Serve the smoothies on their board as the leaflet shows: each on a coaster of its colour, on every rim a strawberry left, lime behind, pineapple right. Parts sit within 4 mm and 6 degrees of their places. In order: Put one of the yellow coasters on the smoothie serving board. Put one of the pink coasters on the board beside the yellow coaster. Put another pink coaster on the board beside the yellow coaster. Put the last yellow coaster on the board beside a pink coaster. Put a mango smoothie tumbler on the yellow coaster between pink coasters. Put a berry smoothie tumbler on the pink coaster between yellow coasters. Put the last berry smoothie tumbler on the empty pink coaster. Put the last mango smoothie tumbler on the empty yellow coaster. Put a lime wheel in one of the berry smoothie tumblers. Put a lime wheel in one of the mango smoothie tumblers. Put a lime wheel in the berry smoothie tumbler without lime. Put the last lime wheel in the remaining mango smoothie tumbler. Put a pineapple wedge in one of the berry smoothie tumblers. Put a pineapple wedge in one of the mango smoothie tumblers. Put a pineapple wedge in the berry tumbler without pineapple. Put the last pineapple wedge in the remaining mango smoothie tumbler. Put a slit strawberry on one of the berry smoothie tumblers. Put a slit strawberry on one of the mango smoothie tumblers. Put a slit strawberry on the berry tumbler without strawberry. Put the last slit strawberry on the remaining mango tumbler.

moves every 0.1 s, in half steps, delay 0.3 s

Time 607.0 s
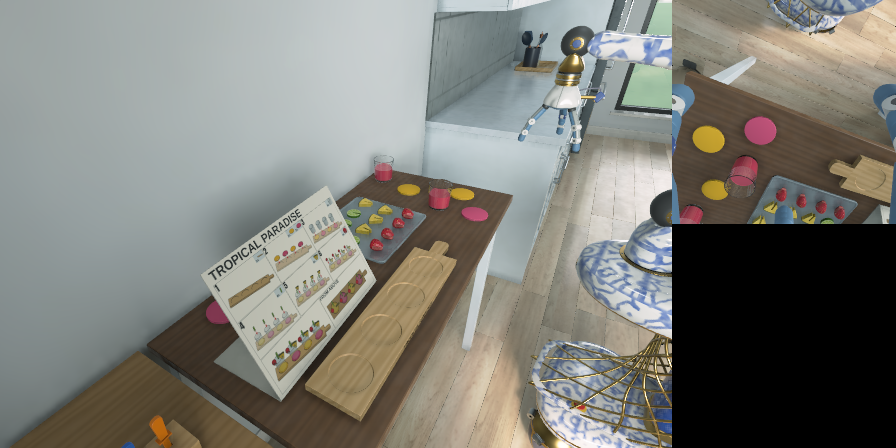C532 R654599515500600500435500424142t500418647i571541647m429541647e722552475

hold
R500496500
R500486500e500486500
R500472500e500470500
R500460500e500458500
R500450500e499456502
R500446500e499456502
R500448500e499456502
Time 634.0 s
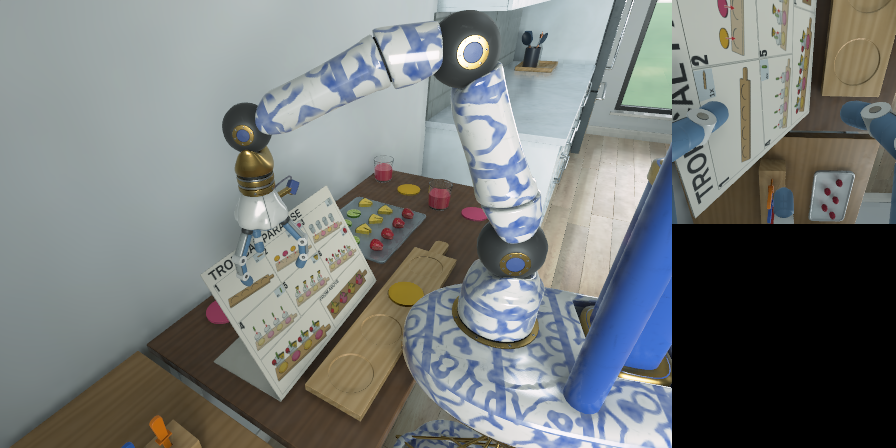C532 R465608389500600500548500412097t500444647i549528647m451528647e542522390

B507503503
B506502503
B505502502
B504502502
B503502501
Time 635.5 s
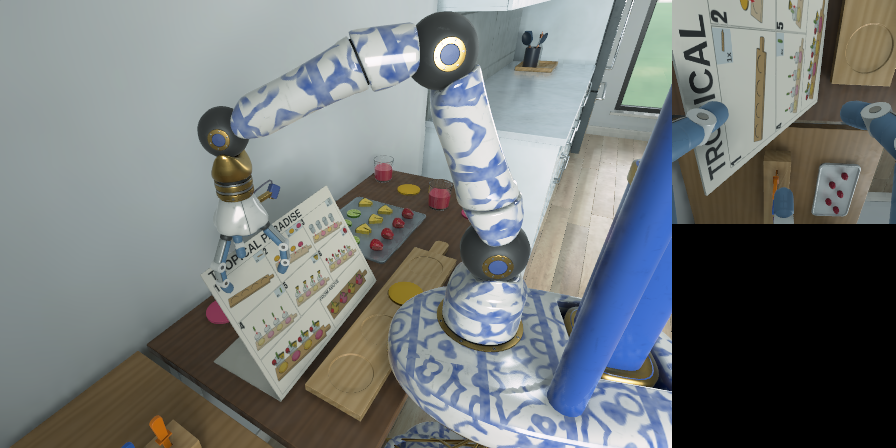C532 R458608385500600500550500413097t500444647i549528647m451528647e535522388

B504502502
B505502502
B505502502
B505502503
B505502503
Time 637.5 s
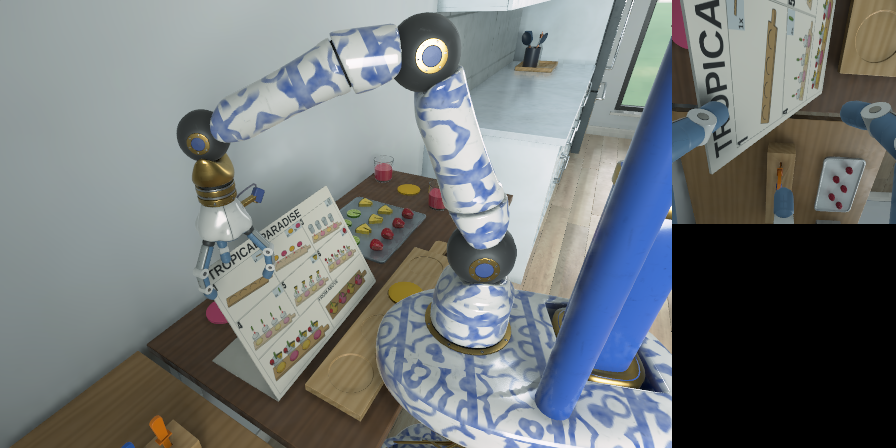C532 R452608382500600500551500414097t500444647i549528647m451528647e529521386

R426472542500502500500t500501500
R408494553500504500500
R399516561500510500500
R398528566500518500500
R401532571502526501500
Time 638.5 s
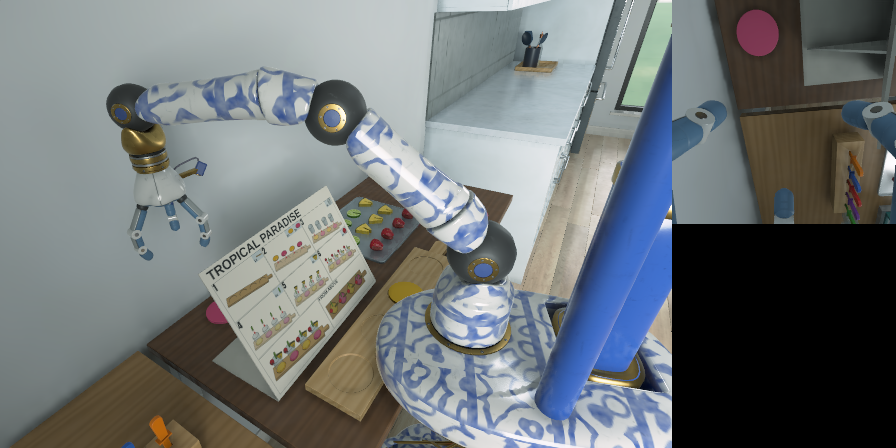C532 R415604406501600500531499405099t500443647i550529647m450529647e492551397

R523604548502532501500
R532610537500526503500
R535612530500516503500
R536612525502508501500
R533608520500504500500
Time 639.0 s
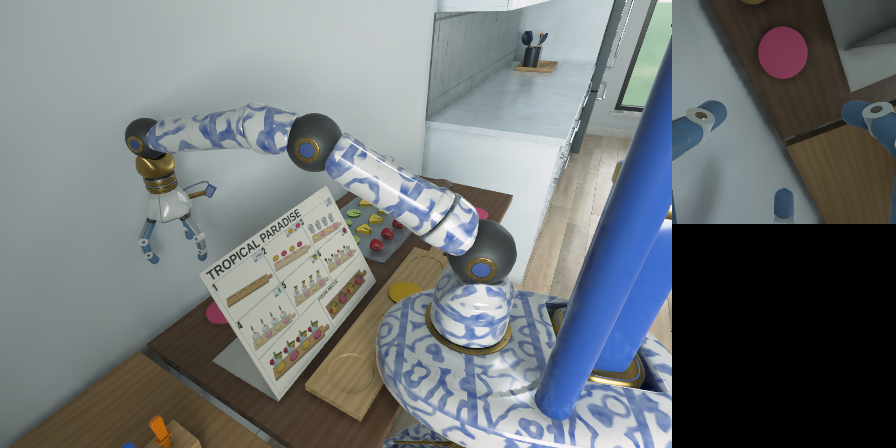C532 R413626422501600500500500400099t500443647i550529647m450529647e491555403

R528600516
R519576508
R510552503
R504526501
R502508501
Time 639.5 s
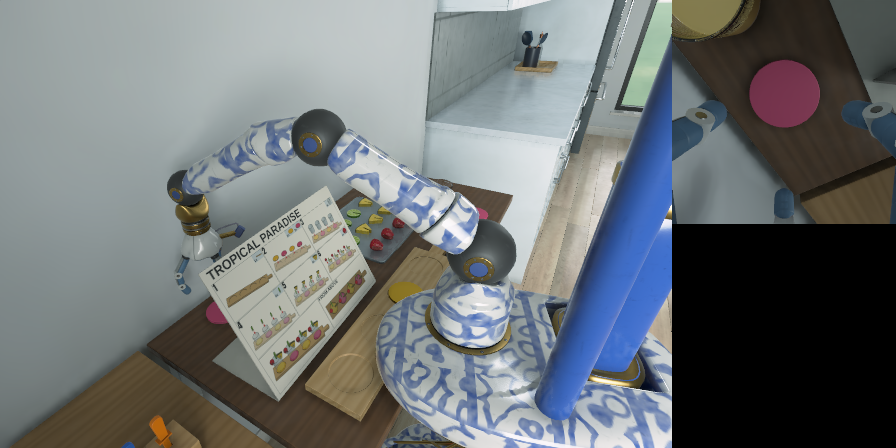C532 R421654427500600500494500400099t500443647i550529647m450529647e491558408

hold
hold
R500516500
R503534500
R503546500
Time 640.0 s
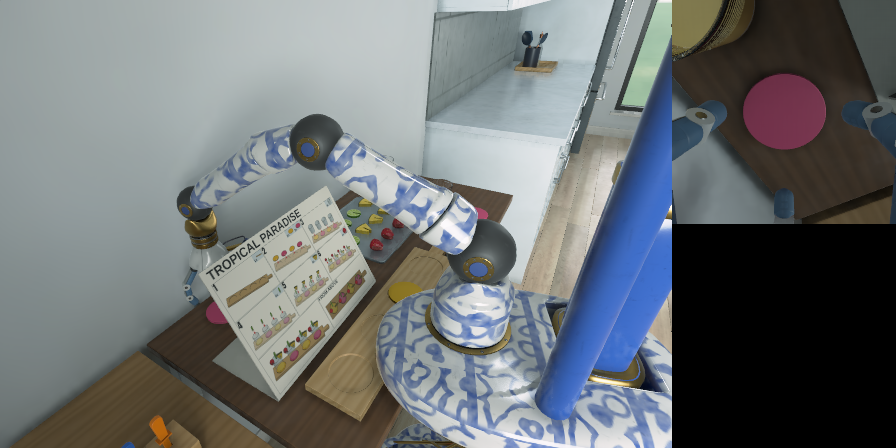C532 R421659427500600500494500400099t500443647i550529647m450529647e491559408

R502546501
R502538501
R502528501
R503520500
R500516500
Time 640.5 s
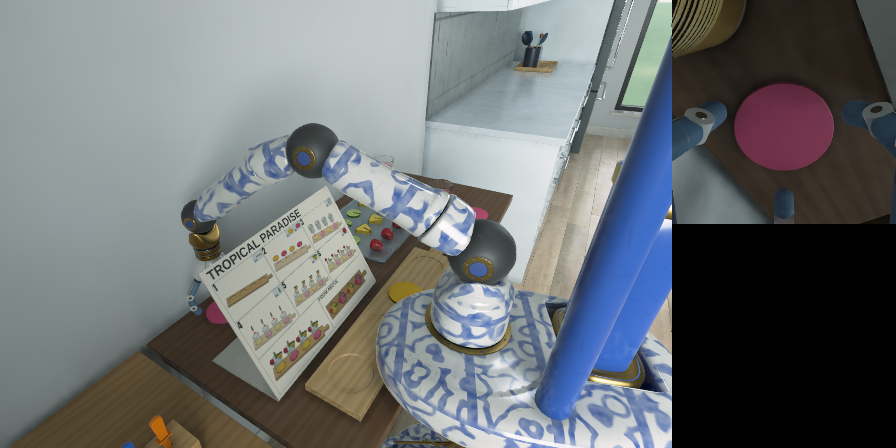C532 R422669428500600500494500400099t500443647i550529647m450529647e488564409

hold
hold
Rt500502500i497498500m502498500
Rt500505500i495497500m504497500
hold
Ri495497500m505497500
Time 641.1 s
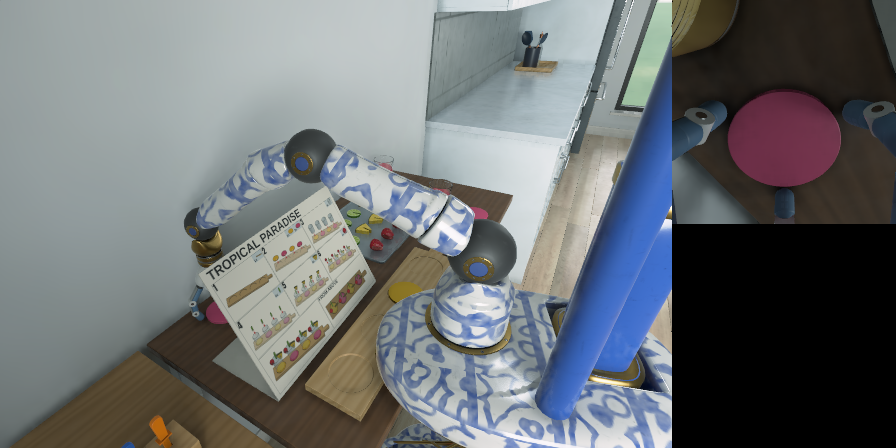C532 R422672428500600500494500400099t500443647i550529646m451529646e487565410

Ri495497501
Rt500501500i495497501m505497501
Rt500496500
Rt500496500m505497500
Ri496498500
Ri496498500
Rm504497500
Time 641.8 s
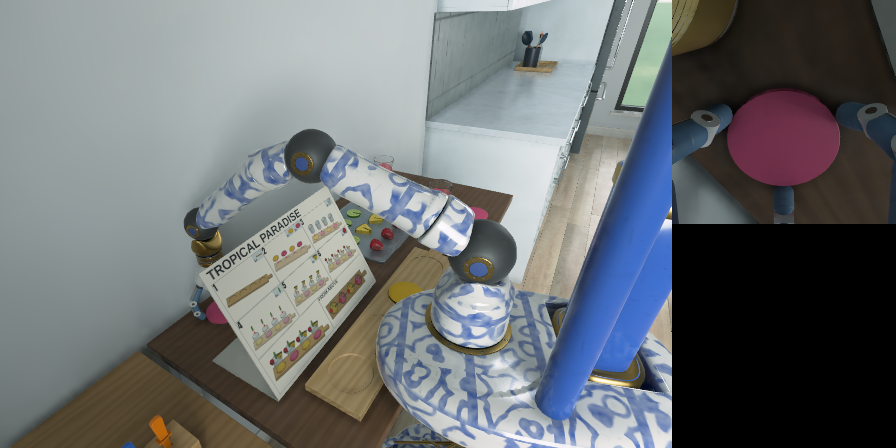C532 R422672428500600499494499400091t500445647i546526647m455526647e487565410

Ri496498500m504497500
hold
Ri496498500m504498500
Ri499500500m501500500
Rt500504500i495497500m505498500
Rt500508499i490495499m509495499
hold
Rt500507500i489494500m510494499
hold
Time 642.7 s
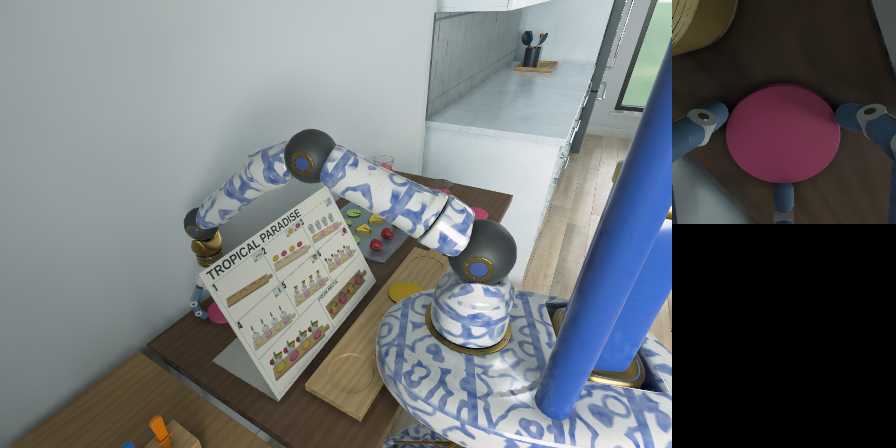C532 R422672428500600499494499400086t500446647i545526646m459523646e487565410

hold
Ri490494499
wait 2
R500492500
R500478500
R500456500
R500440500
R500416500e519458484
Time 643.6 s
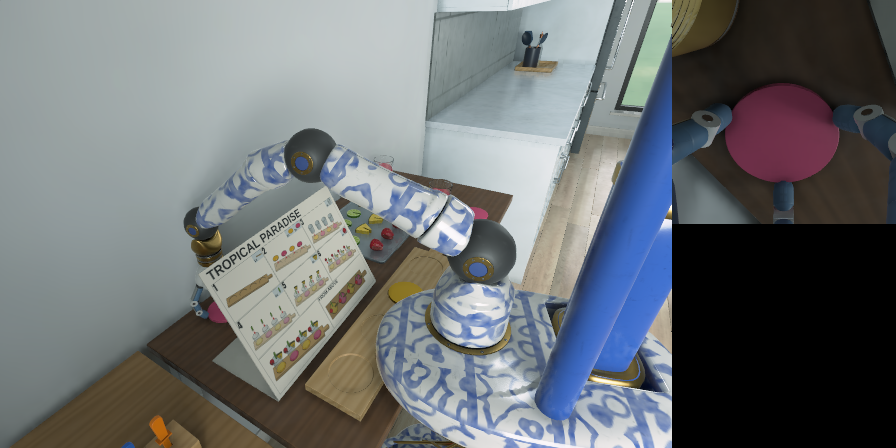C532 R422670428500600500494500400083t500447647i543525647m461522647e488564409

R500396500
R500380500
R500372500
R500368500501504498500
R501366498501510498500
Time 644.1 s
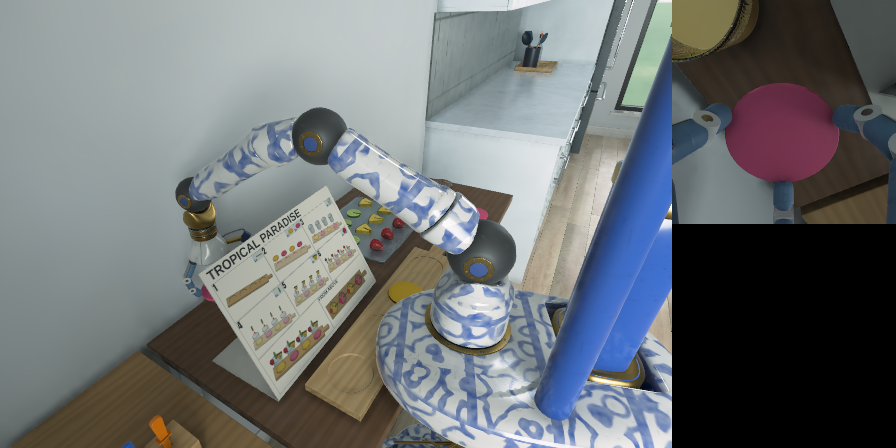C532 R422647428499600500494500400083t500447647i543525647m461522647e494553406

R501368498498518499500
R503368497498522499500
R507370495498526499500
R515376489500530500500
R535398477500532500500
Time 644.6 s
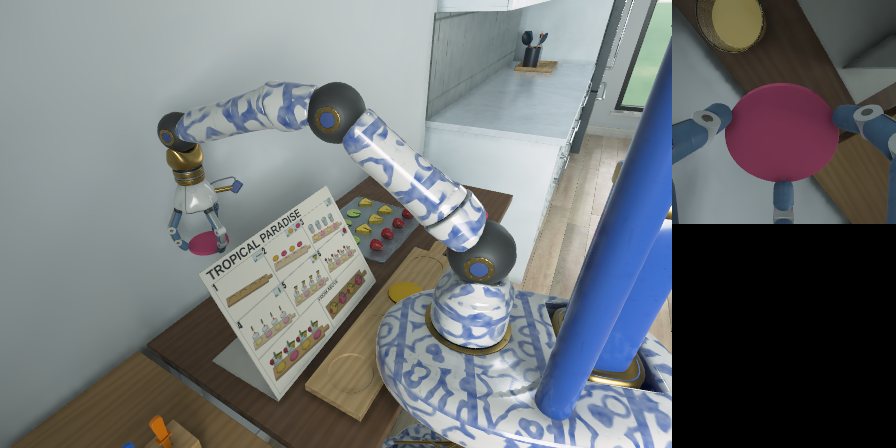C532 R422613428499600500483500401083t500447647i543525647m461522647e500544403

R559426464500534497500
R587456450500540497500
R606480446498546499500
R621502456498552499500
R625520469498556499500
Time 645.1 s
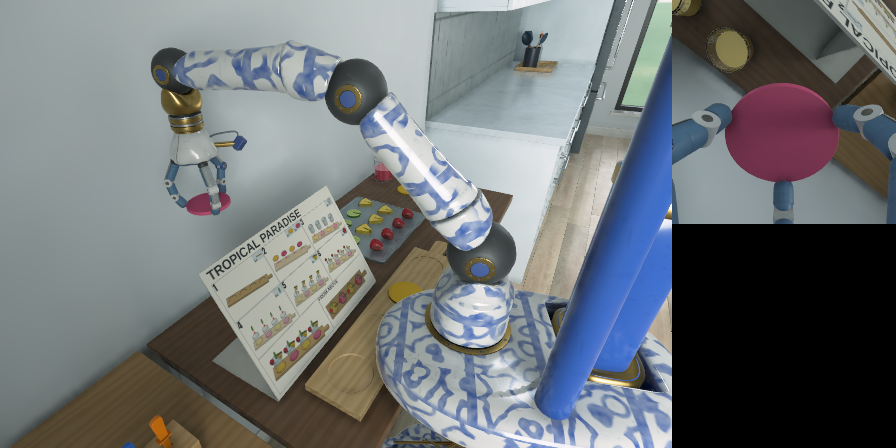C532 R434590420500600501455500411083t500447647i543525647m461522647e512532397

R624534487500560497500
R622544501500564497500
R619554517498568499500
R616560530498570499500
R611562539500570497500t500507499i491494499m510496498
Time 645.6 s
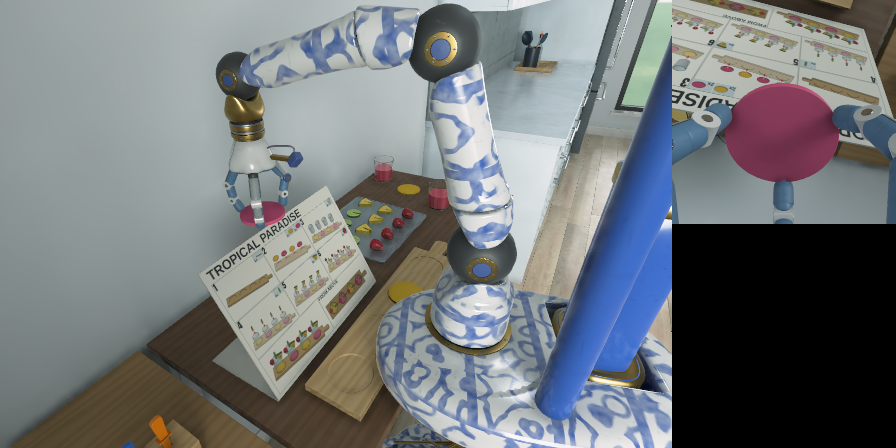C532 R465596414499600501417500445083t500447647i543525647m461522647e541518388

R606562545500568497500
R602564549500568497500
R600566553498566499500
R598566554501562498500
R597566558501558498500
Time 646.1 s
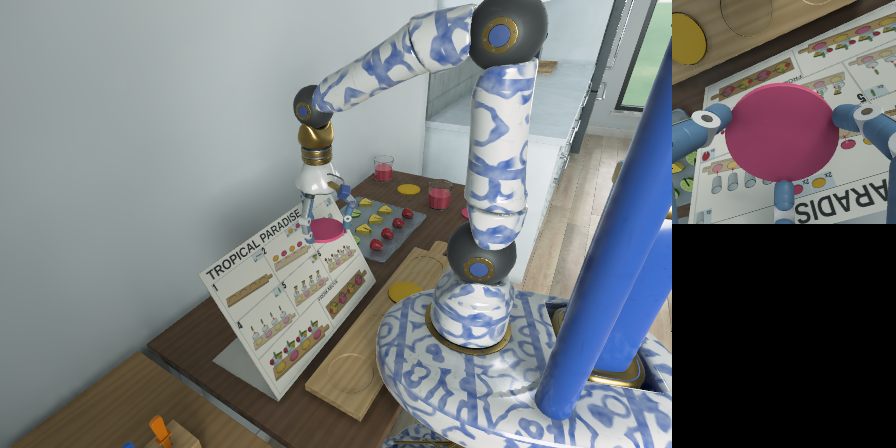C532 R494613424500600500400500505083t500447646i544524647m461523646e556516385

R595566561501552498500
R592566565501548498500
R591566569501544498500
R590566570501540498500t500507500i490496499m508495499
R589564575501534498500
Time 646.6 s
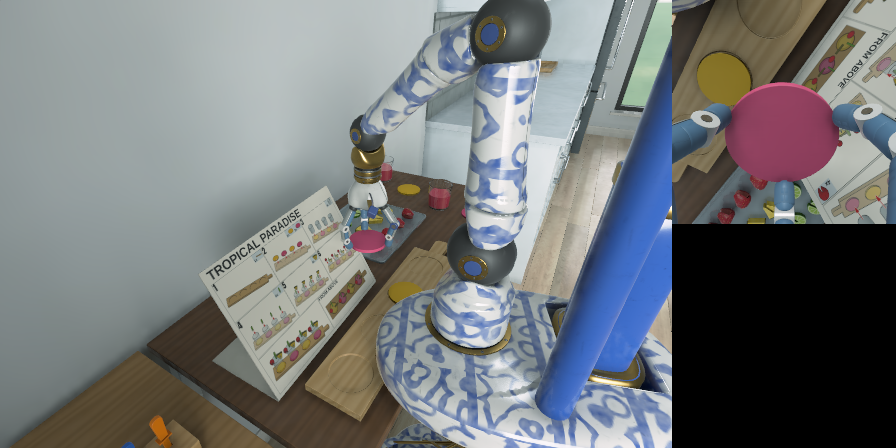C532 R519631440499600499415500553083t500447646i544524647m461523646e555516389

R585562579501530498500
R579560583503526497500
R571556578503524497500
R554548554501518498500
R538538527503510500500
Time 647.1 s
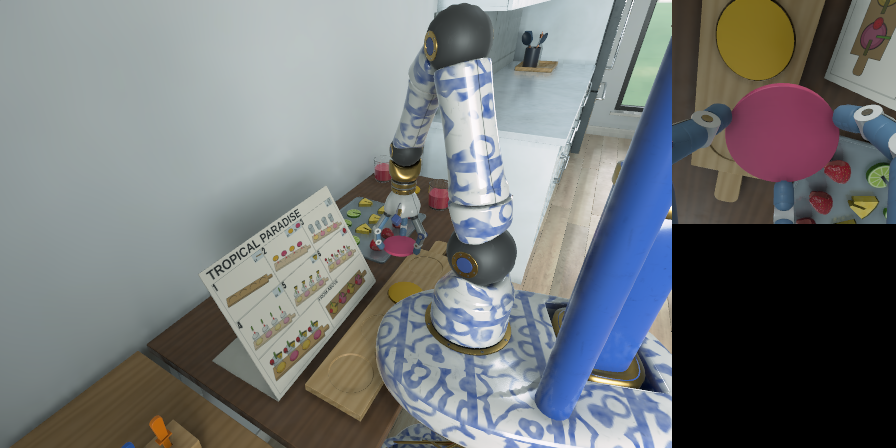C532 R541647459500600499436501577083t500447647i543525647m461523647e543522408

R519522508
hold
hold
hold
hold
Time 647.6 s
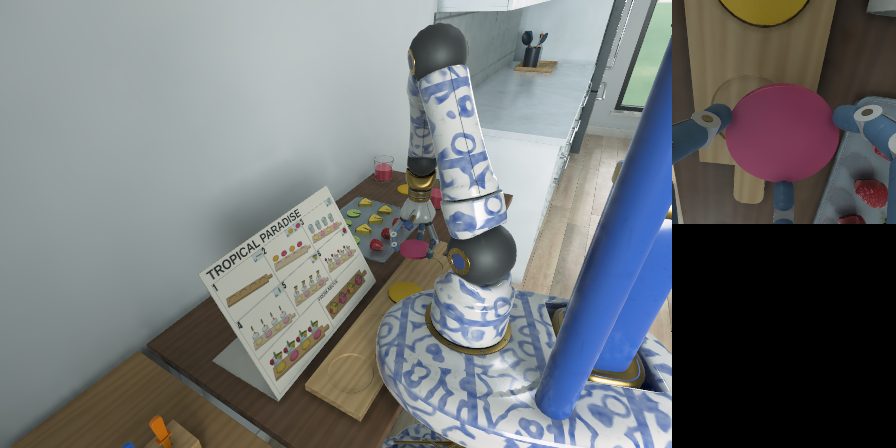C532 R550655466500600500444500583083t500447647i543525647m461523647e542527420

R508510499
R519522495
R531534492
R535540490
R529538490
R518532494
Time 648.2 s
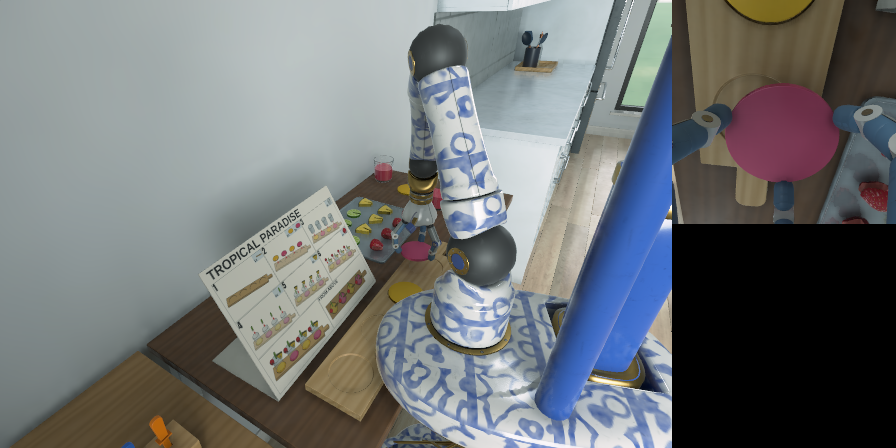C532 R552659466500600500443500582083t500447647i543525647m461523647e543529423

R508524496
R503518500
hold
R500502500
hold
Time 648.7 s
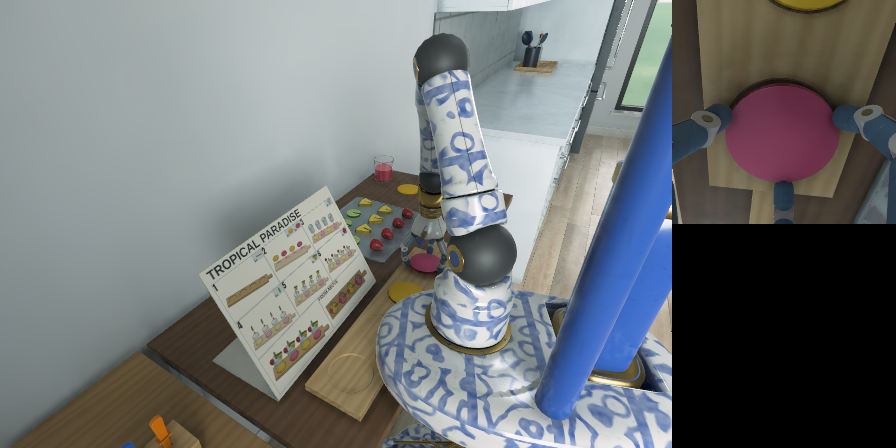C532 R558667464500600500443500582083t500447647i543525647m461523647e546532430

hold
Rt500503500i495497500m505497499
R500500500t500501500i500500501m500500501
Rt500499500i501501500m499501500
Rt500498500i502501500m499501500
Rt500498500i502501500m498501500
Rt500497500i503501500m497501500
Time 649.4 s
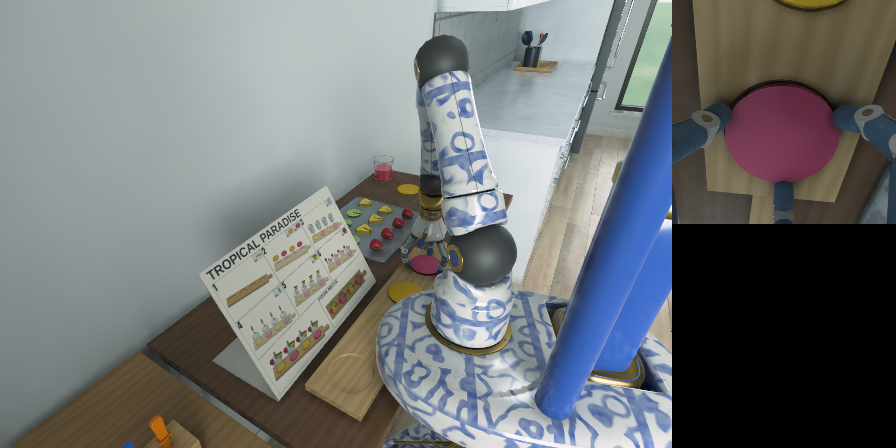C532 R558668464500600500443500582085t500447647i544526647m460523647e547532430

Ri505503500m491505500
Rt500499500i505503500m490506500
Ri505503500m491506499
R500496500t500499500i504502500m493505499
R500482500i504502500m499501500
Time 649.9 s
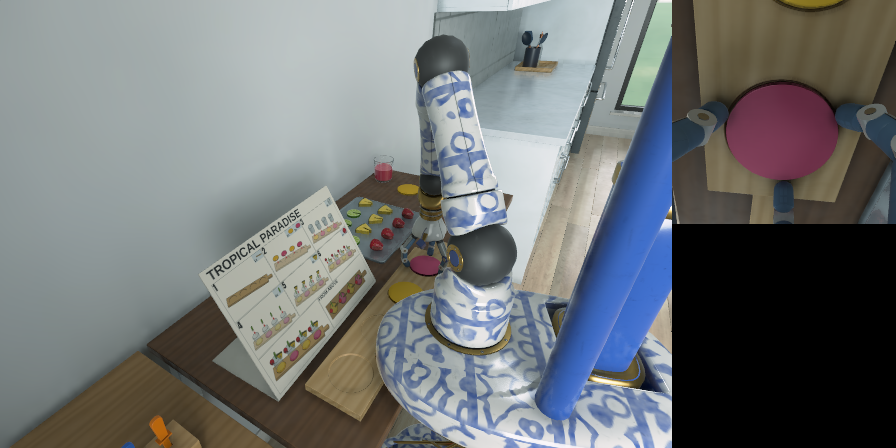C532 R558668464500600500443500582093t500443647i547527647m455526647e546532430

R500466500i501500500m501499500
R500448500i499499500m503498500
R500438500i498499500m502499500
R500444500
R500460500
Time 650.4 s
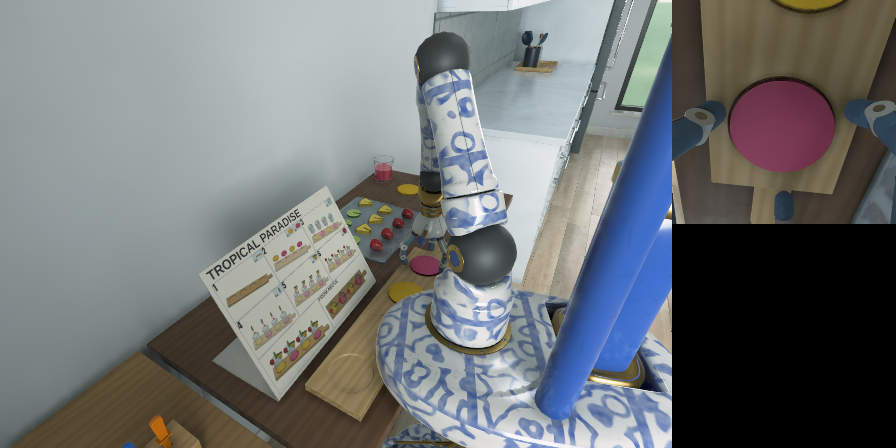C532 R558663464500600500443500582102t500443647i552530647m449530646e546529424

R500478500
hold
hold
hold
B500499499
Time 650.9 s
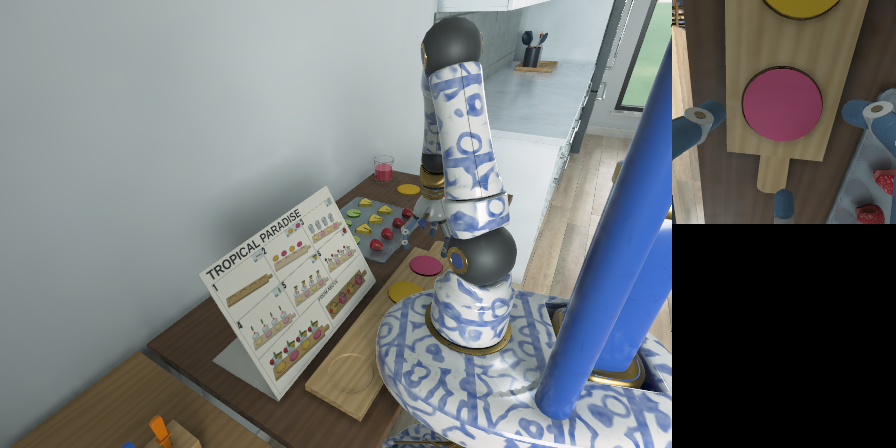C532 R558652464500600500443500582100t500442647i550529647m450529646e547525417

B499495497
B497489494
B495484490
B493479487
B492473484
B490468481
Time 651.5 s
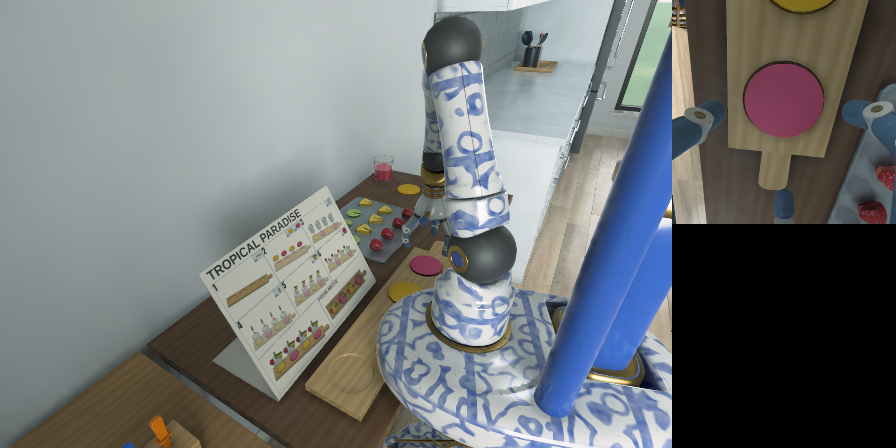C532 R560652467500600500444500583100t500442647i550529647m450529646e549525421

B489465478
B488461476
B487458475
B485455473
B485454472
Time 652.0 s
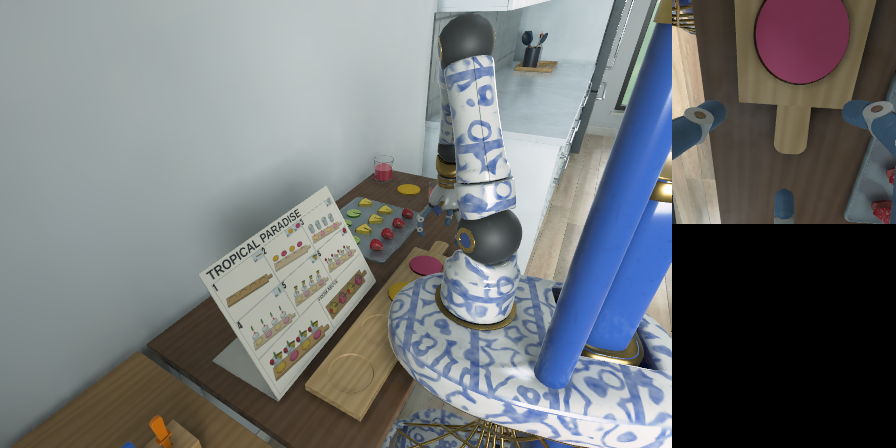C532 R575652482500600500450500587100t500442647i550529647m450529646e561525437

B485453472
B485452471
B485452471
B485454472
B486456474
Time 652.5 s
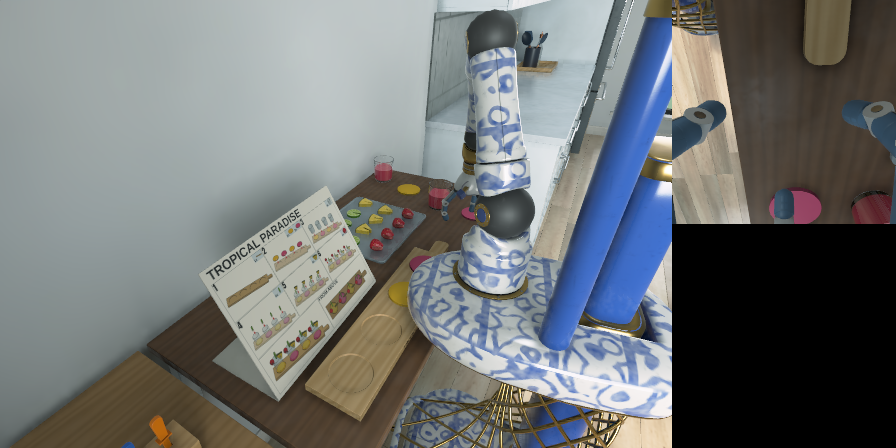C532 R598652502500600500459500591100t500442647i550529647m450529646e581525460

B487459475
B488462477
B489465479
B490469481
B492475484
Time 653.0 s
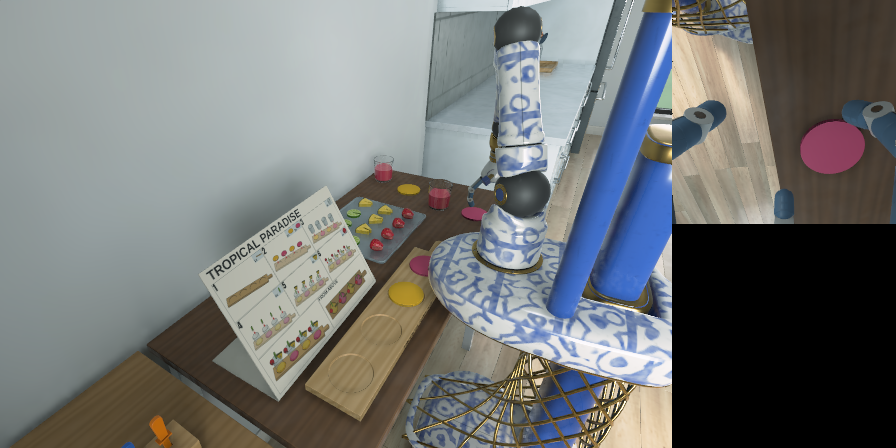C532 R623652520500600500468500595100t500442647i550529647m450529646e601525478

B494480488
B496485491
B497490494
hold
hold
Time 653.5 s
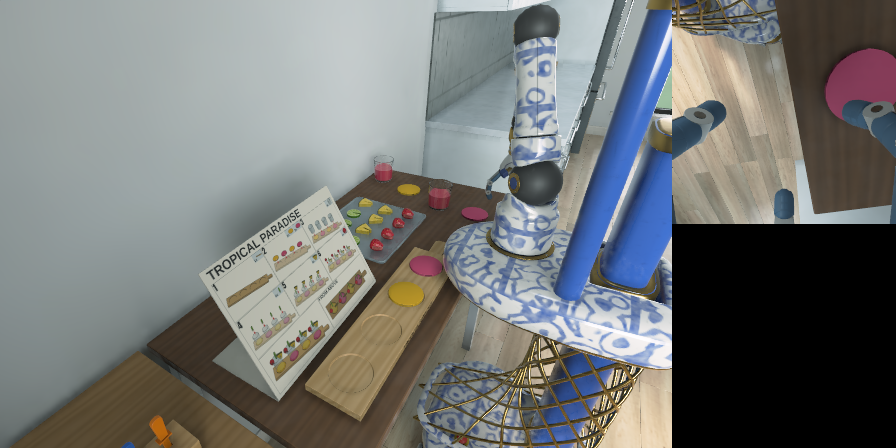C532 R639652529500600500473500596100t500442647i550529647m450529646e613525488

hold
hold
R499498502500498500500
R485490506500492500500
R466484513500480500500
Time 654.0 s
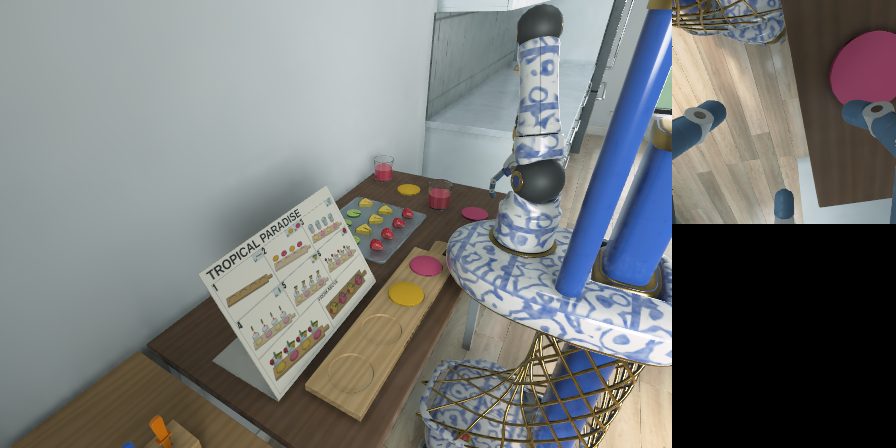C532 R641652530500600500474500597100t500442647i550529647m450529646e615525489

R441492523500456500500
R422506531500432500500
R415522533499422502500
R418532533499424502500
R438536524502446501500
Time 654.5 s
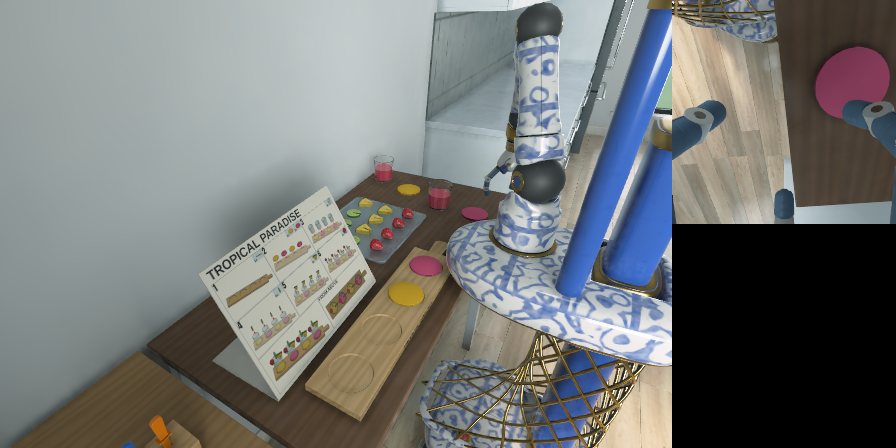C532 R632650533500600500453500588100t500442647i550529647m450529646e611524488

R462534515502468501500
R485520506
R496508502
hold
hold
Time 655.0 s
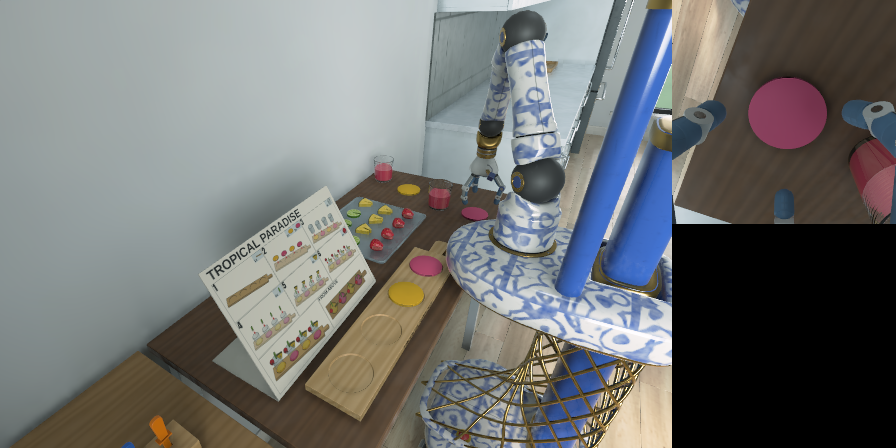C532 R616659539500600499417501555100t500442647i550529647m450529646e608529495

hold
hold
R502516501
R500534503500498500500
R500546503
R502546501
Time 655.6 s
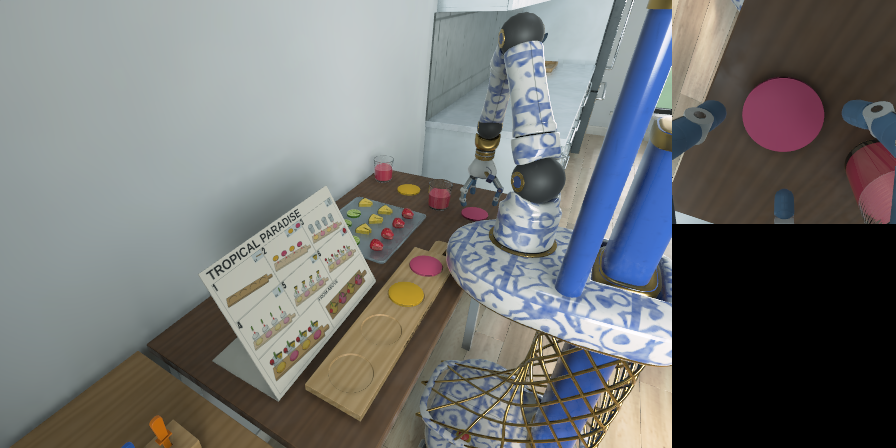C532 R616659539500600500417500555100t500442647i550529647m450529646e608529496

R502538501
R502528501
R500520500
R500514500
R500508500
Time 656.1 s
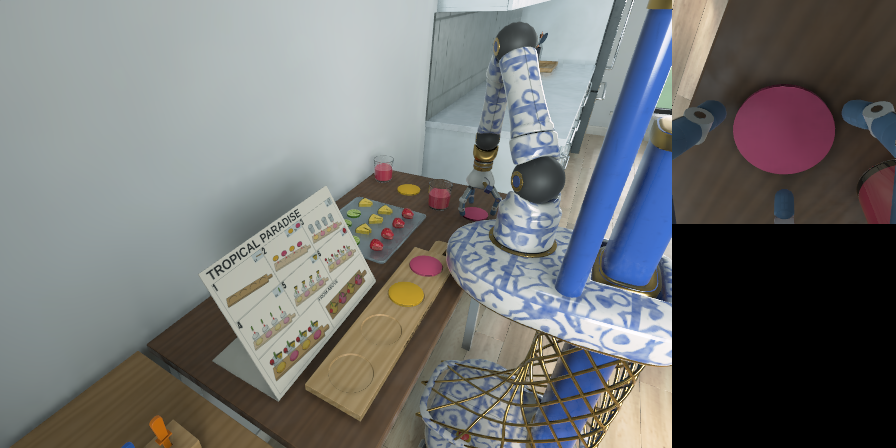C532 R616670540500600500416500555100t500442647i550529647m450529646e609535505

hold
hold
Rt500504500i495497500m505497500
hold
hold
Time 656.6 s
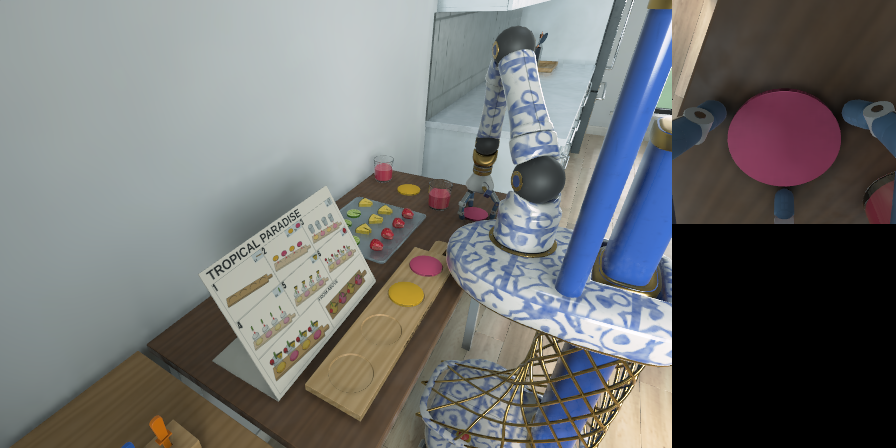C532 R617672540500600500416500555100t500442647i550529646m450529646e610536506

Rt500502500i495497500m505497500
Ri495497501m505497501
Rt500502500i495497501
Rt500503500i495497500m505497500
Rt500504500
Rt500505500
Rt500501500i499500500m501499500
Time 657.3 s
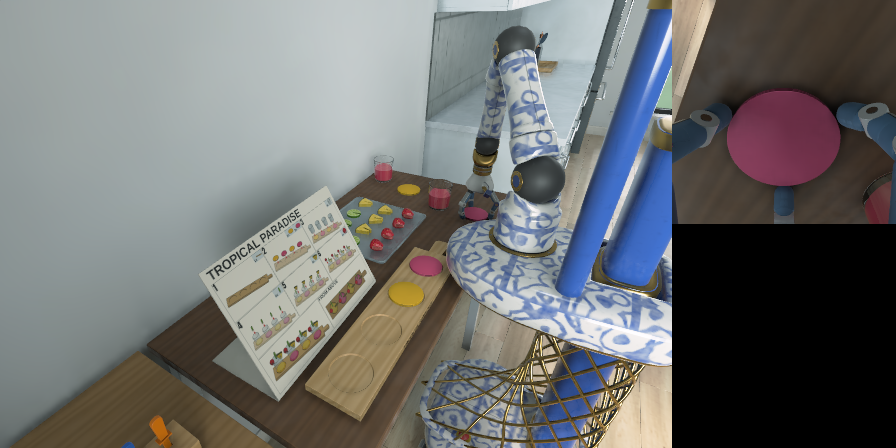C532 R616672540499600500416499555087t500448647i545526646m456525646e610536506

Rt500504500i494497500m506497500
Rt500507499i490494499m510494499
hold
Rt500507499i490494499m510494499
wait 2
R500490500
R500478500
R500458497
R497442495500496500500
R488422487500488500500
R478408476498482499500
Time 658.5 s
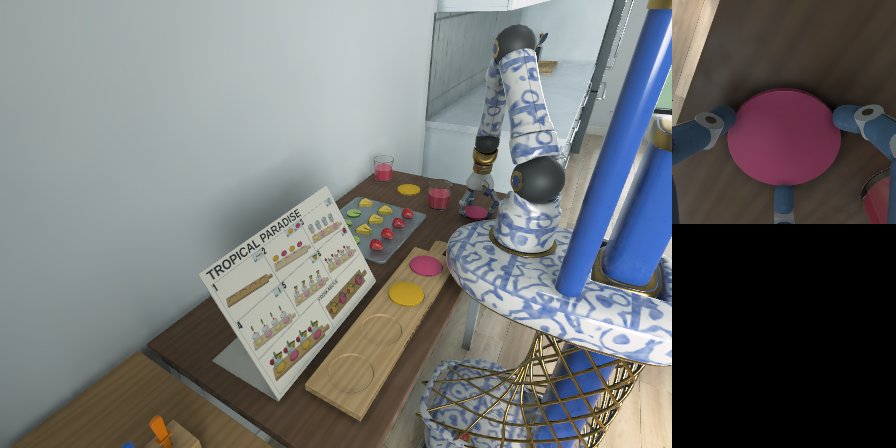C532 R616669540500600500416500555083t500450646i543525646m458525646e609533503

R462404458498476499500
R448410441500474500500
R437424426500470500500
R428438418497464500500
R422452413497460500500
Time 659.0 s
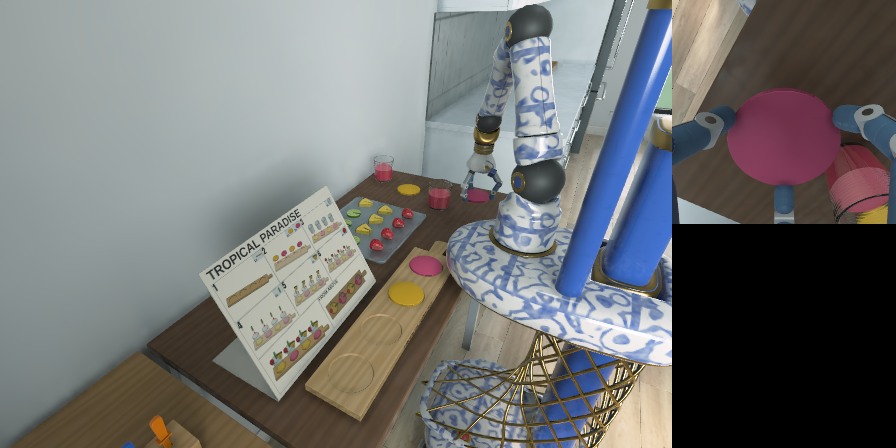C532 R611648533500600501409500542083t500450646i543525646m458525646e609521478

R420462409497456500500
R420470406497450500500
R417476406497446500500
R415482405497442500500
R415488402496438502500
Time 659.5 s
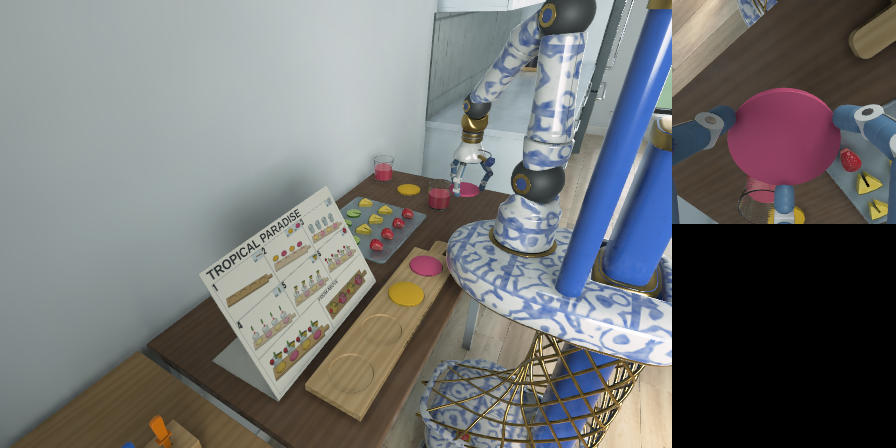C532 R592634511501600501400500509083t500450646i543525646m458525646e615516453

R415490402496434502500
R415494405497432503500
R415496402497432503500
R415500402496432502500
R415502402497434500500
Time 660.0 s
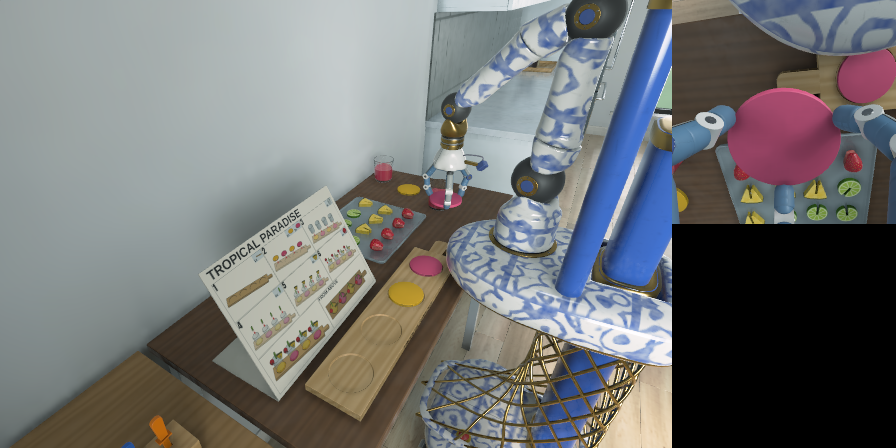C532 R570630486501600501410501456083t500450646i543525646m458525646e619516446

R415506402497436500500
R416508401496438502500
R416512401496440502500
R415516402496446502500
R415520402497450503500
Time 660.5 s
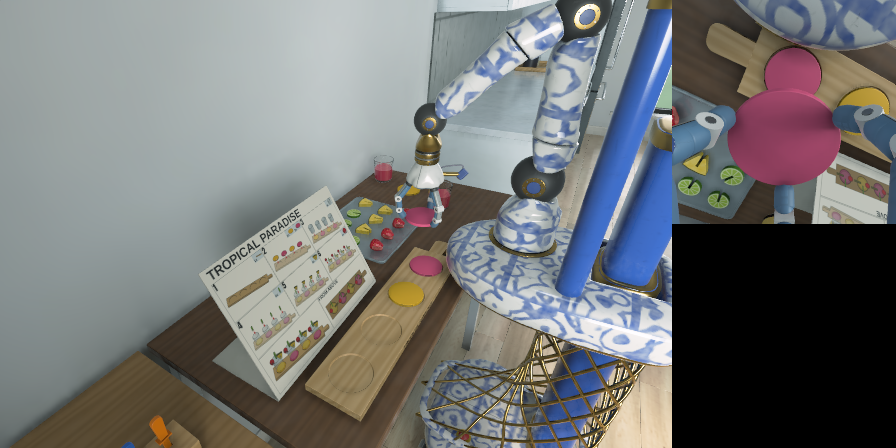C532 R549631461501600502450502413083t500450646i543525646m458525646e608516451

R418526402497456503500
R421532402497460503500
R424542404499466502500
R431554408499470502500
R445568417497474500500
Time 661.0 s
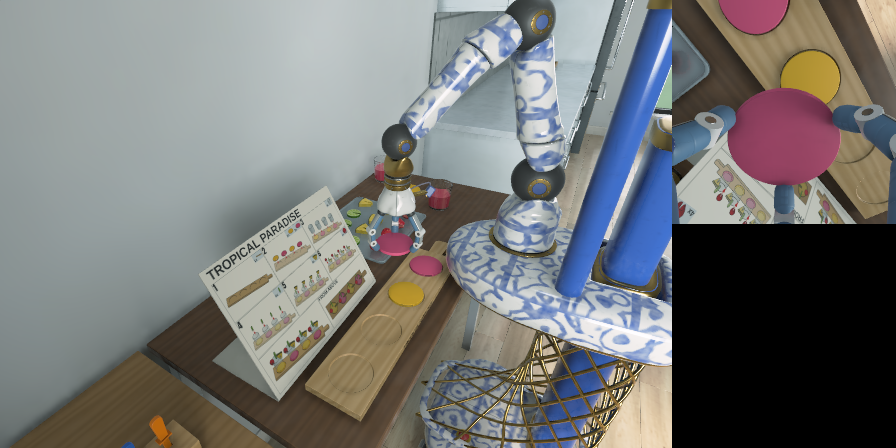C532 R528636437501600501493501400083t500450646i543525646m458525646e584522455

R460574427497476503500
R483564446497482503500
R498546465497490503500
R503524484499496502500
hold
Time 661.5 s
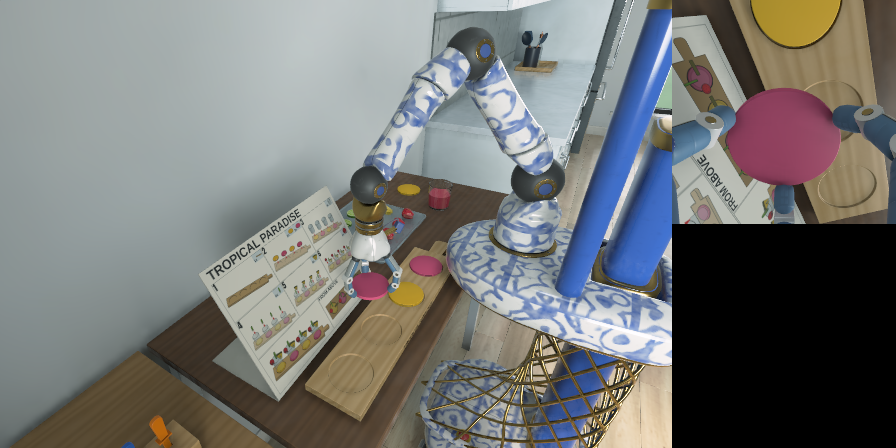C532 R514651416501600501518501402083t500450646i543525646m458525646e562535450

hold
R501500498
R501502498
R508510491
R517520483
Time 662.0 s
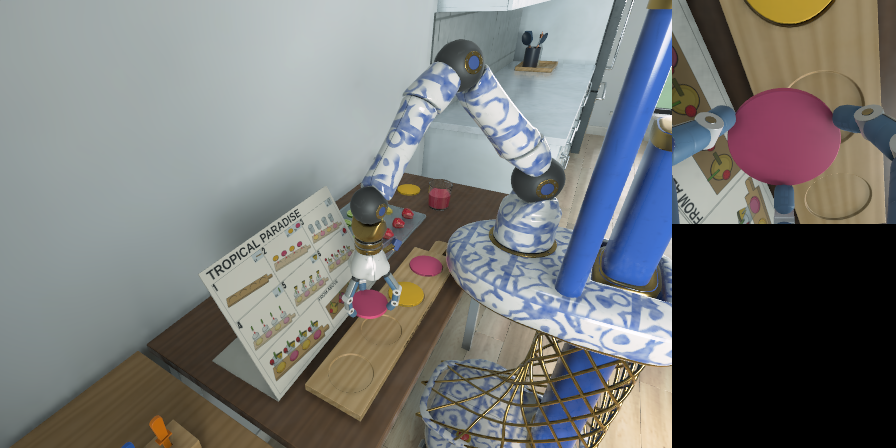C532 R514656412500600500520500402083t500450646i543525646m458525646e560536448

R526530472499498502500
R529538469
R525538474
R520532483
R511524491
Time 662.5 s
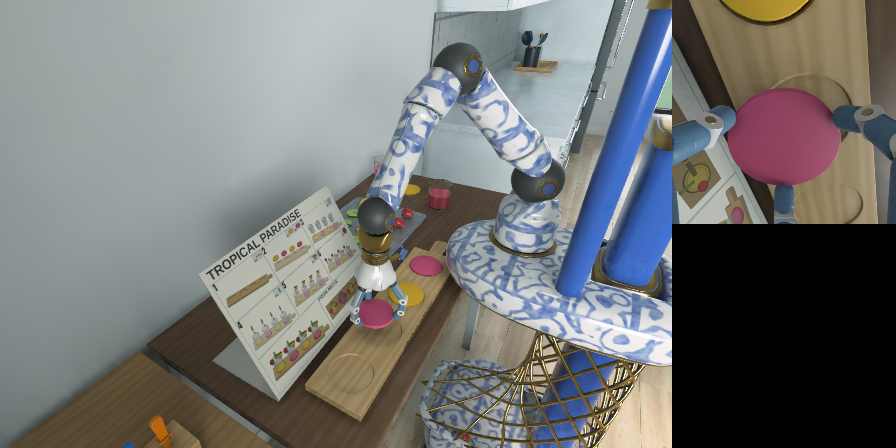C532 R518662407499600500521500402083t500450646i543525646m458525646e558538444

R503518497
R500510500
hold
hold
Rt500504500i495497500m505497500
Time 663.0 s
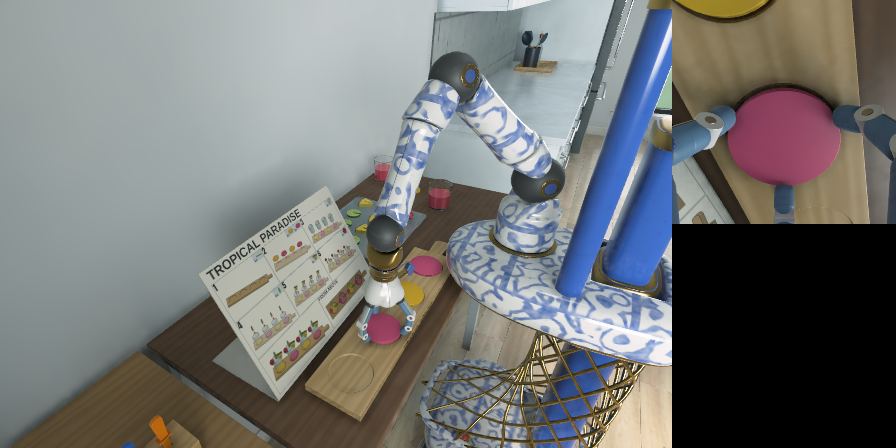C532 R521668405500600500521500402083t500450646i543525646m458525646e556541441

Rt500499500i500499500m501500500
Ri501500500m499500500
Rt500499500i502501500m499501500
Rt500498500i502501500m498501500
Rt500497500i503502500m497502500
Rt500495500i506504500m494503500
Rt500497500i506504501m494504500
Ri506504501m494503500
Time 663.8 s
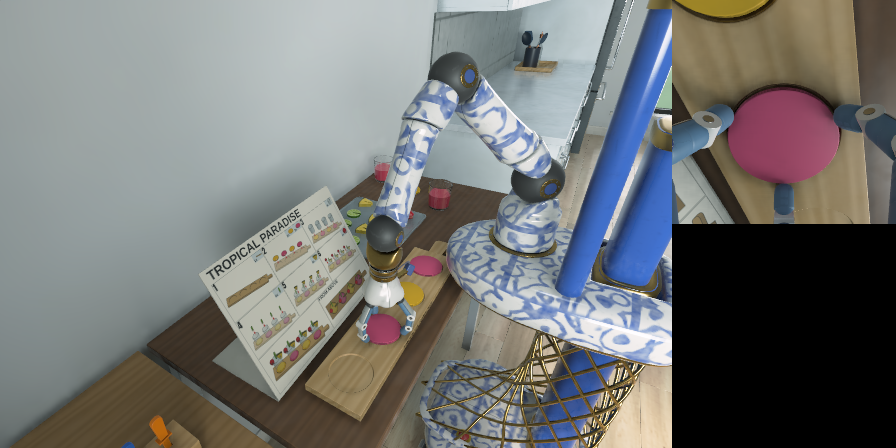C532 R521668405500600499521500402087t500448647i544525646m456525646e556541441

Rm498501500
Rm501500500
Rm502499500
hold
hold
